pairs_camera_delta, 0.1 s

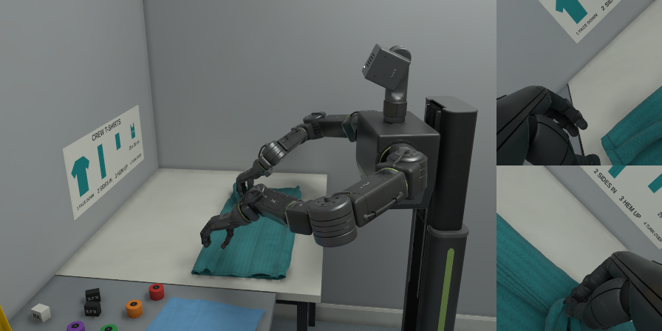R -15 115 1756, -5 93 36, -98 -11 15, 0, tips 13 36 104, 18 44 106, 4 39 105, -10 38 102, -24 40 92. L -92 221 1373, -22 90 37, 96 27 -8, 30, tips 13 -18 104, 18 -60 106, 3 -61 105, -11 -61 103, -23 -63 92. Base. Camera 775, -3 -94 -34

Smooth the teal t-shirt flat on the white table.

R: position x=+10 y=+2 z=-8 rotation rx=+0.5 ry=-0.7 rz=+2.0 thumb thumb_x=+4 thumb_y=+31 thumb_z=-19 index index_x=-3 index_y=-22 index_z=-11 middle middle_x=+0 middle_y=-9 middle_z=-6 ring ring_x=+0 ring_y=+0 ring_z=+0 little little_x=+0 little_y=+0 little_z=+0 | L: position x=+0 y=+0 z=+0 rotation rx=-0.1 ry=+0.0 rz=+0.0 grip=-1 thumb thumb_x=+0 thumb_y=+0 thumb_z=+0 index index_x=+0 index_y=+0 index_z=+0 ring ring_x=+0 ring_y=+1 ring_z=+0 little little_x=+0 little_y=+0 little_z=+0 | base forward=+0 left=+0 turn_left=+0.0
